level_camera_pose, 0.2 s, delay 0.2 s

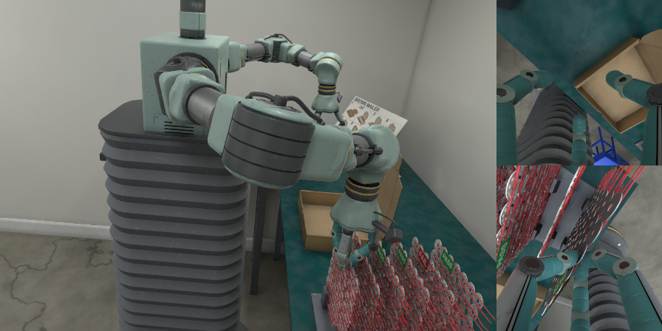R 228 454 589, 0 100 0, -100 0 5, 0, tips 0 -9 146, 6 5 144, -4 5 145. L 297 412 1243, 7 100 0, 97 -7 -22, 69, tips 0 43 147, 37 -21 147, -37 -21 147. Base. Camera 661, 3 41 91, 100 -7 0
R557614397500600500400500505000t500500500i500500500m500500500 L574603561507600500597493478069t500500500i500500500m500500500 B500500500

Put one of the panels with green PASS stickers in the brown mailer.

R557593397500600500400500505042t500530477i468480466m534478462
